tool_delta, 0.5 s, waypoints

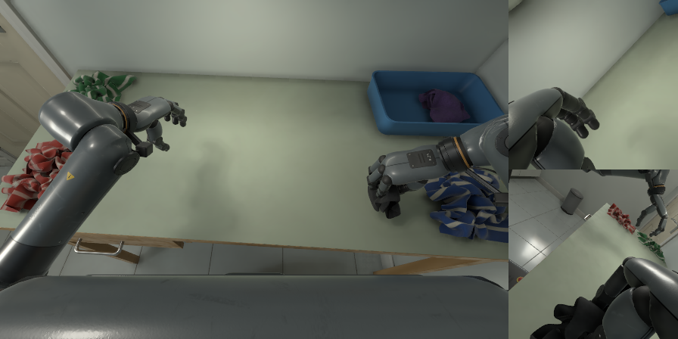R 282 473 215, -6 100 2, -100 -6 7, 13, tips 16 17 124, 23 46 123, 6 48 124, -13 49 122. L -198 437 351, 6 99 15, -34 16 -93, 54, tips 17 -11 123, 27 -82 125, 6 -82 124, -16 -82 121. Base. Head 0 60. Camera 1369, 0 87 50, 100 0 0

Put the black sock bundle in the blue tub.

R438487455482497517487t504535490i499486492m500492496r500499500 L500500500500500500499t500500500i500500500m500502500r500500500 B500500500 E500500
